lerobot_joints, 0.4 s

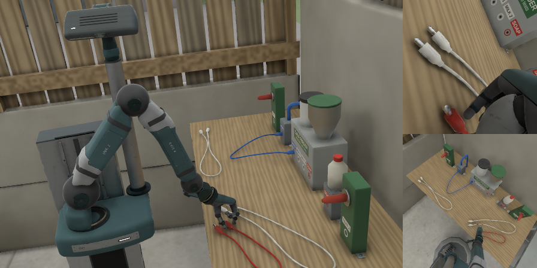R joints -92 32 130 -21 -22, 39 471 842, 23 8 -97, -35 94 -1, 13, tips 15 27 124, 15 67 125, 6 43 74. Torso joints 624. Base. Camera 1241 210 1780, -90 15 -42, 21 97 -11
{"j1.pos": -92.5, "j2.pos": 32.0, "j3.pos": 130.4, "j4.pos": -21.1, "j5.pos": -22.5, "grip.pos": 14, "thumb_x.pos": 15.3, "thumb_y.pos": 26.9, "thumb_z.pos": 124.0, "index_x.pos": 15.2, "index_y.pos": 66.5, "index_z.pos": 125.4, "middle_x.pos": 6.3, "middle_y.pos": 43.5, "middle_z.pos": 74.0, "t1.pos": 624.3, "forward.pos": 0.0, "left.pos": 0.0, "turn_left.pos": 0.0}

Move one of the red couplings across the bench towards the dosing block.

{"j1.pos": -92.3, "j2.pos": 33.2, "j3.pos": 130.3, "j4.pos": -22.4, "j5.pos": -22.6, "grip.pos": 14, "thumb_x.pos": 15.5, "thumb_y.pos": 27.2, "thumb_z.pos": 124.3, "index_x.pos": 15.1, "index_y.pos": 65.9, "index_z.pos": 125.3, "middle_x.pos": 6.2, "middle_y.pos": 43.6, "middle_z.pos": 74.0, "t1.pos": 624.3, "forward.pos": 0.0, "left.pos": 0.0, "turn_left.pos": 0.0}
